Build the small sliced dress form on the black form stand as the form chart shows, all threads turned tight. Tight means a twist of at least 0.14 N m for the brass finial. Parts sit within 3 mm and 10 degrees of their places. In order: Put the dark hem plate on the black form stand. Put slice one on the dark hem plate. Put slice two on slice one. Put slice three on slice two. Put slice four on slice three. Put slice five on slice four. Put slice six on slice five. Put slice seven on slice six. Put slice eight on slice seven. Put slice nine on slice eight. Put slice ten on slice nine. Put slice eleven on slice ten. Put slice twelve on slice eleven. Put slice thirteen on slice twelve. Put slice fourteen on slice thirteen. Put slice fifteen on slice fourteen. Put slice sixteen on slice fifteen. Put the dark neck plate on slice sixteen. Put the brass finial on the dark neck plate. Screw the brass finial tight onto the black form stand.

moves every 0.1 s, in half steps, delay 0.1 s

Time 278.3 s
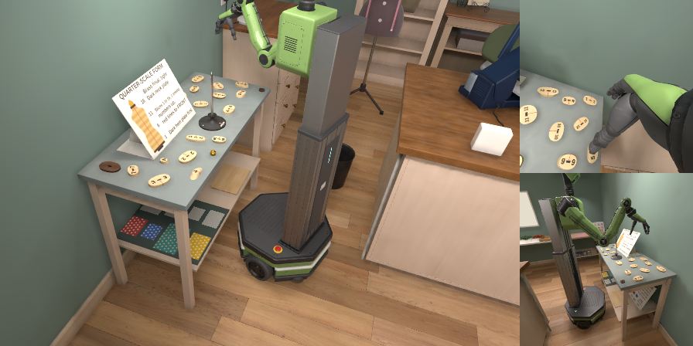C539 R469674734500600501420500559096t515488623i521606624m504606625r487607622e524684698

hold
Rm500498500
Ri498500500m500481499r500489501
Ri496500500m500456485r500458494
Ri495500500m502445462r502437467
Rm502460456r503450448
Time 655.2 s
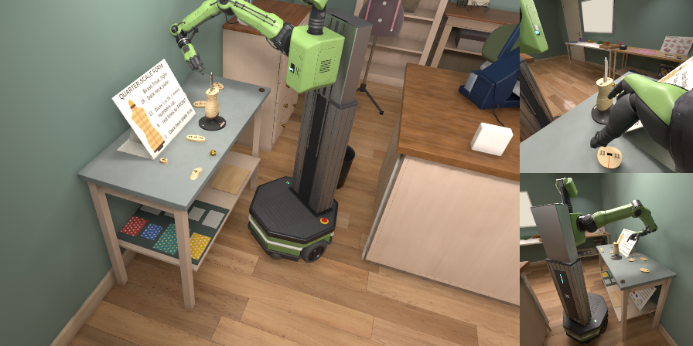C539 R443708696556582491506485401061t515495625i515599625m506544574r490540566e472637727

R498548499e499546497
R499548497e499546497
R500548500e498546499
R500546500e500546500
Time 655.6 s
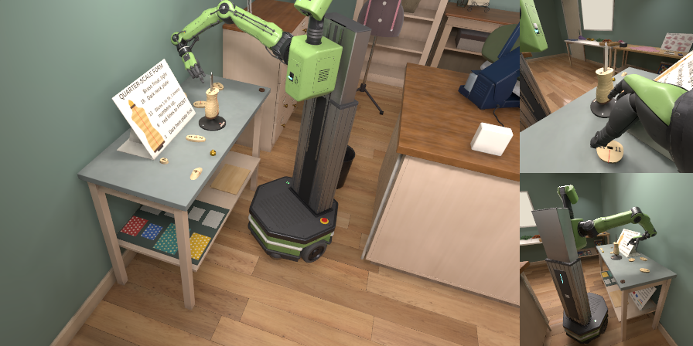C539 R443718696556583491506485401061t515495625i515599625m506544574r490540566e472647727

R498546499e498546499
R498548499e499546497
R498548499e499546497
R500546500e498546499
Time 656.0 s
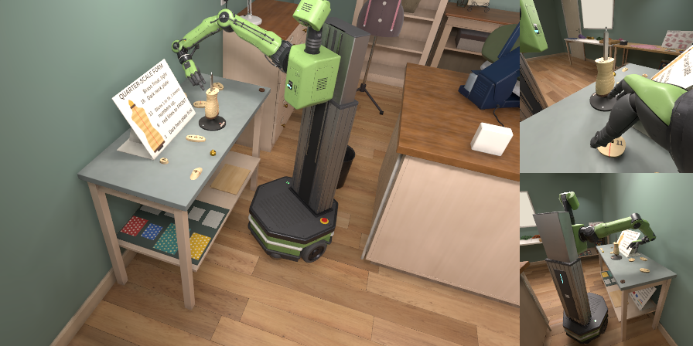C539 R443728696556583491506485401061t515495625i515599625m506544574r490540566e472657727

R500546500e500546500
R498546499e498546499
R498542499e501544498
R499532497e501538498
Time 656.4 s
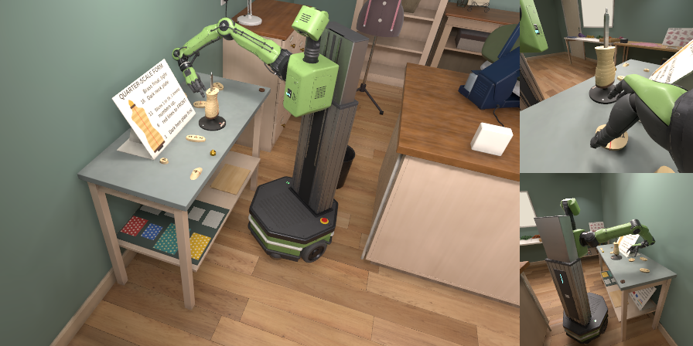C539 R443738696556582491506485401061t515495625i515599625m506544574r490540566e472667727

R501518498e500524500
hold
hold
hold
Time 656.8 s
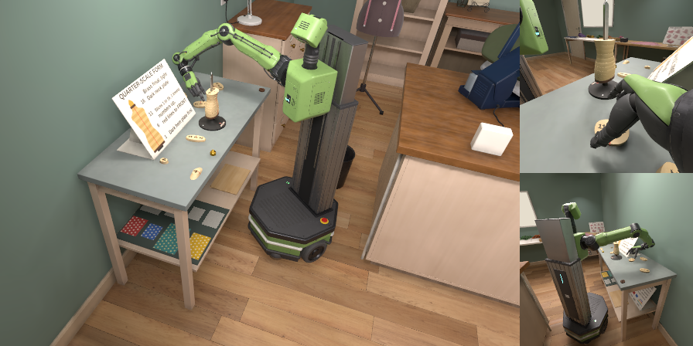C539 R443741696556582491506485401061t515495625i515599625m506544574r490540566e472670727

hold
R500502500
R497504501504494501500t500504500i500495500
R488512504511484504500
R482516502515478506500t500504500i500495500
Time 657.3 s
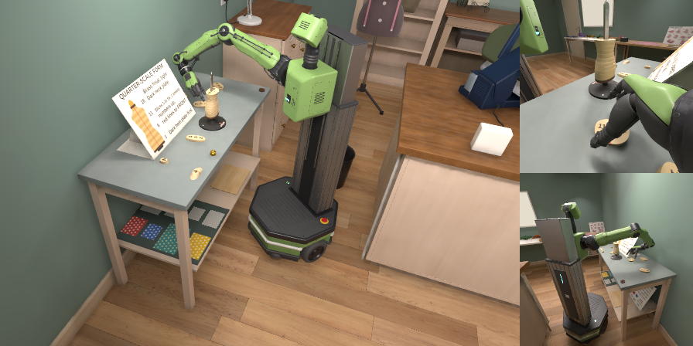C539 R443741697556583494509487401057t515497625i515595626m506544574r490540566e470670724

R487512499t500501500i500499500
R496504500504494501500t500505501i500494501m500500499r500500499
R499500502t500499500i500499500m500500501r500500499
Rt500504500i500496500m500499500
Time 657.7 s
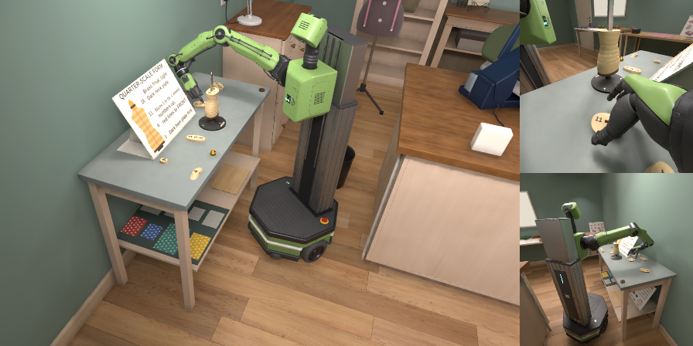C539 R440743697554584504518493402051t515501625i515590626m506544573r490540566e467670719

R499504497t500507500i500493500m500500497r500500497
R496514499501502503500t500499500i500502500m499500500r500500501
R496524500504502506500t500497499m500500501
R493532502505502508500
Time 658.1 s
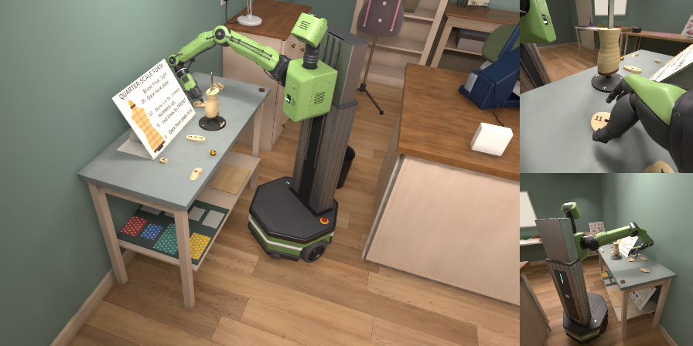C539 R440745697553585504517494402048t515503625i515589626m506544573r490540565e467670719

R492534499505502508500
R494530498506502507500
R496520499504500506500
hold
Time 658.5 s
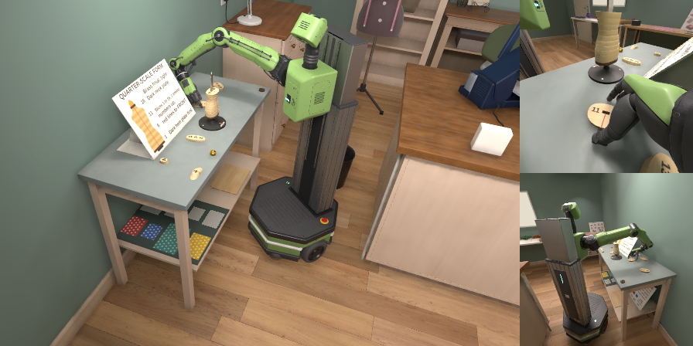C539 R438752697549587507516499401052t515501624i515592626m506543574r490540566e466672717

R498502499
hold
hold
Rt500509500i500495499
Rt500514500i500490499
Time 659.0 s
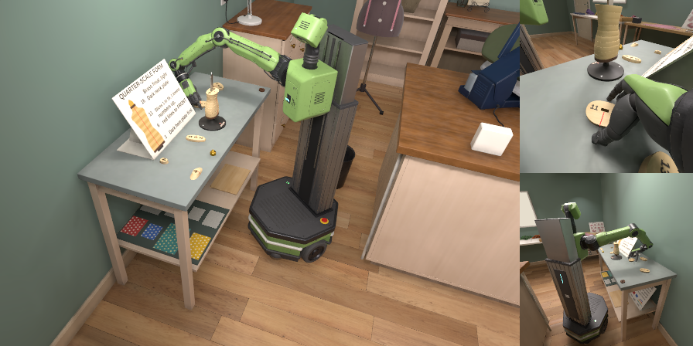C539 R438752697548588507517499401050t515502624i515590626m506543574r490540566e466672717

Rt500514501i500489500
Rt499512500i500487500
Rt499510500i500488500
Rt499501500i500498500
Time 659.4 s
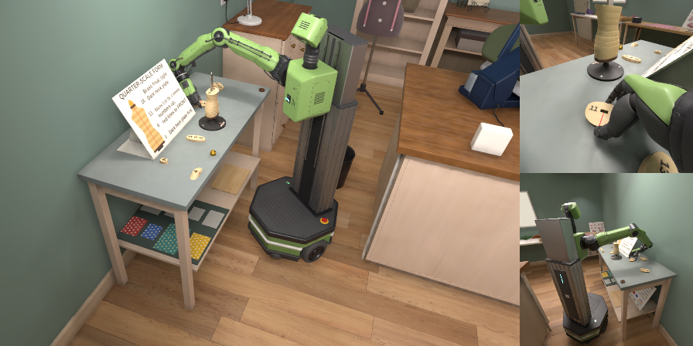C539 R438752697548588507517499401034t516513625i515580626m506543574r490540566e466672717

Rt499505499i501495499m500500498r500500498
Rt500510499i502491499m500500497r500500497
R502492501499500497500i501490499m500500497r500500497
R502468501496500494500t500513499i501488499m500500497r500500497
R509448499488502491500m500500497r500500497
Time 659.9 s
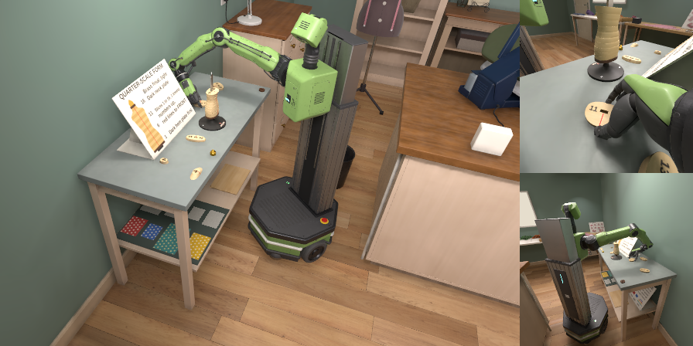C539 R438750697549587507517498401033t516513625i515579625m506544570r490540563e466671718

R527448498479506488500m500500497r500500497
R545460494472512485500m500500497r500500497
R553474484467514485500
R551484473468516488500m500500497r500501497
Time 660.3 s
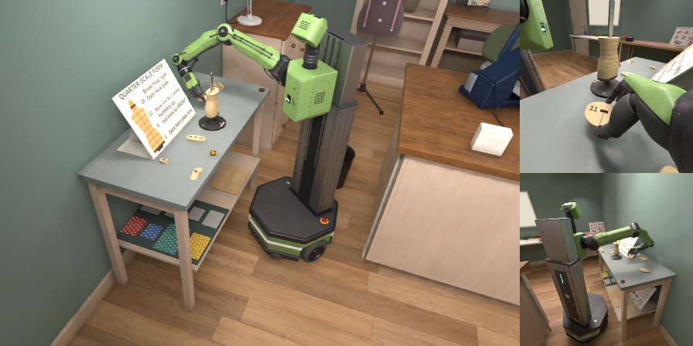C539 R446741695556582488509479403033t516513625i515579625m506544567r490540559e473671729

R542490458471520491500
R528494451475524492500
R510496457484522496500m500501498r500501499
R496498471494518498500
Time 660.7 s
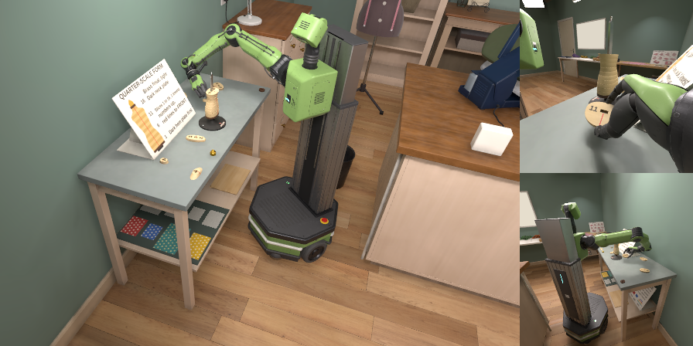C539 R452739685557575466493463407033t516513625i515579625m507544564r490541557e481677740

R493500484
Rr500501499
hold
hold
hold
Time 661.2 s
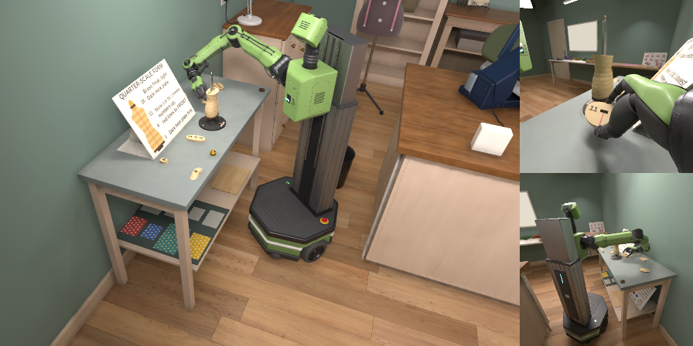C539 R451739683556575464489463408034t516513625i515579625m507545563r490543556e482677741

hold
R500498500
R500492500e500494500
R500484500e500484500
R500476500e500476500
R500470500e500470500
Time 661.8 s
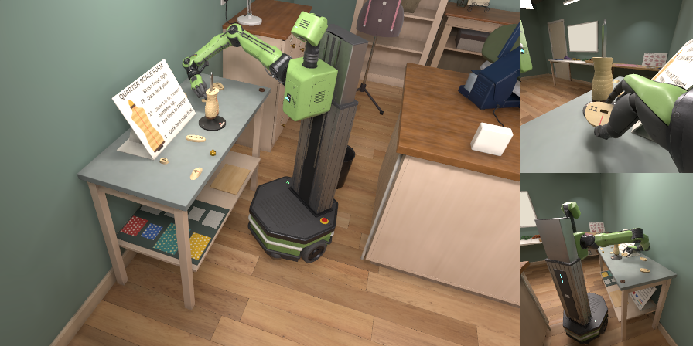C539 R451736683556575463489463408034t516513625i515579625m507545563r490543556e482675741

R500464500e500464500
R502458501e500458500
R503450499e500454500
R503446499e500452500
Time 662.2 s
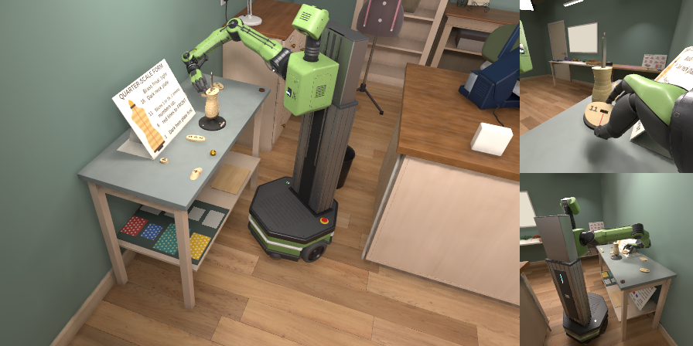C539 R451728684556574463490463408034t516513625i515579625m507545563r490543556e482666741

R501446498e500452500
R500446500e500452500
R502450501e500454500
R502452501e500454500
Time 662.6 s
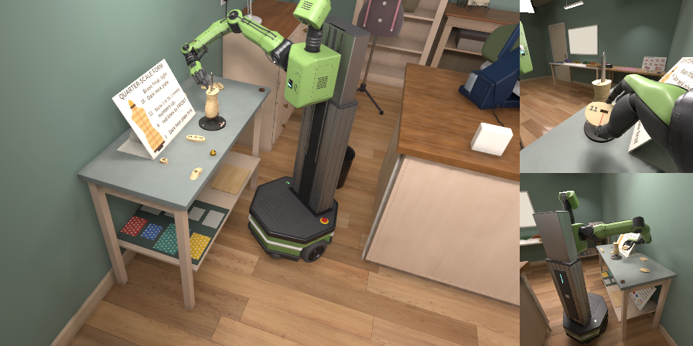C539 R451717683556574463490463408034t516513625i515579625m507545563r490543556e482656741

R502450501t502512499e500454500
R502450501e500452500
R503452499e500454500
R503452499e500454500
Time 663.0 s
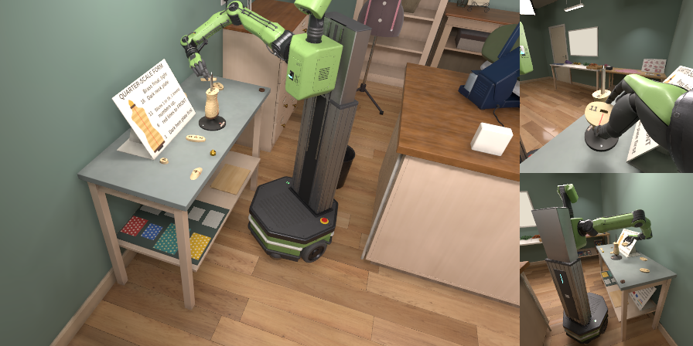C539 R451707683556574463490463408034t517513625i515579625m507545563r490543556e482646741

R502452501e500454500
R502450501e500454500
R502450501e500454500
R503450499e500452500
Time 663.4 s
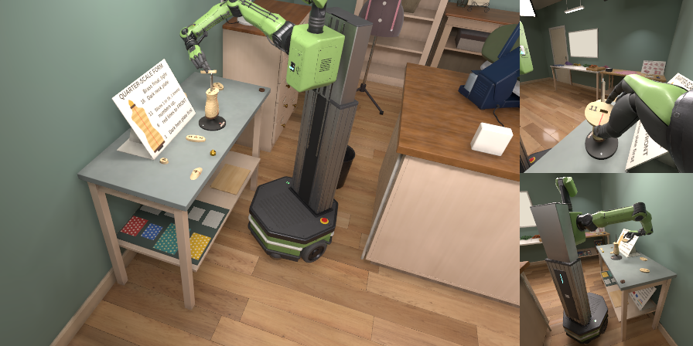C539 R451697683556574463490462408034t517513625i515579625m507545563r490543556e482636741

R502454501e500454500
R502454501e500454500
R502452501t500513499e500454500
R503450499e500452500
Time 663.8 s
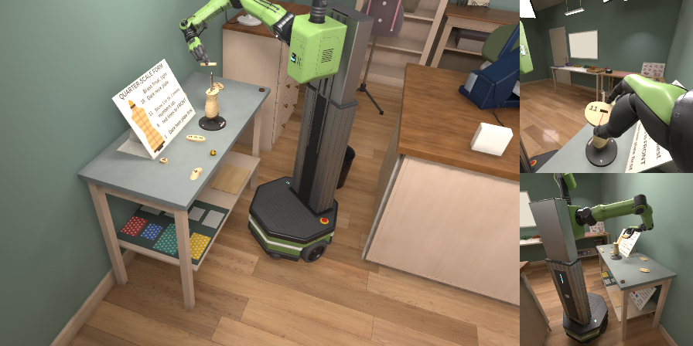C539 R451687684556574463490462408034t517513625i515579625m507545563r490543556e482626741

R503450499e500452500
R502450501e500452500
R500450500e500454500
R502452501e500454500
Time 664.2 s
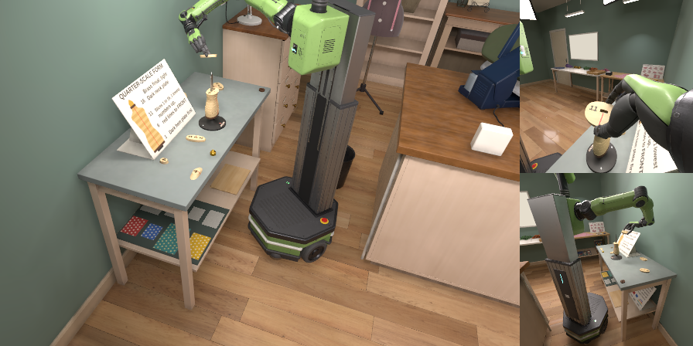C539 R451677683556574463490463408033t517514625i515580625m507545563r490543556e482616741

R503454499e500454500
R503452499e500454500
R502450501e500452500
R502448501e500452500
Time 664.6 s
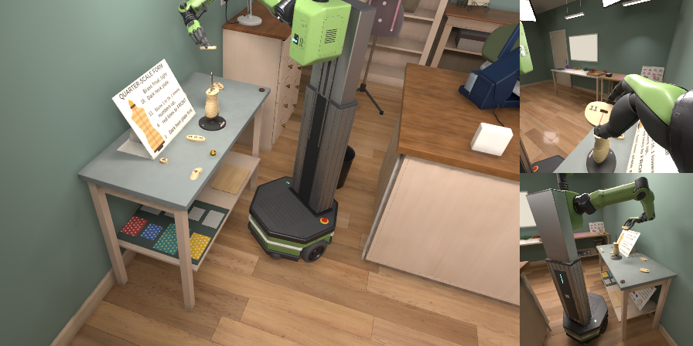C539 R451667683556574463490462408033t517514625i515580625m507545563r490543556e482606741

R502452501e500454500
R503452499e500454500
R503452499e500454500
R500452500e500454500
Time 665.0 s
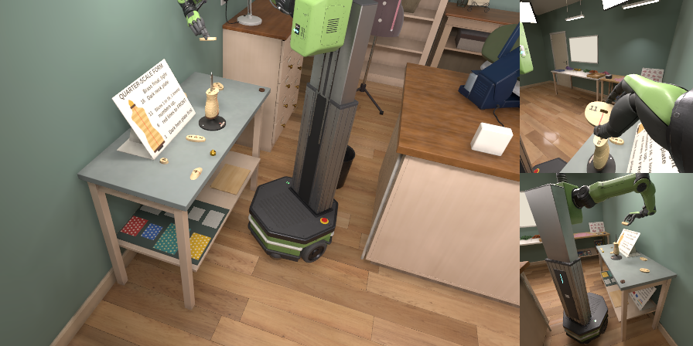C539 R451657683556574463490462408033t517514625i515580625m507545563r490543556e482596741

R500452500e500452500
R502454501t500512498e500454500
R503460499e500456500
R503468499e500462500
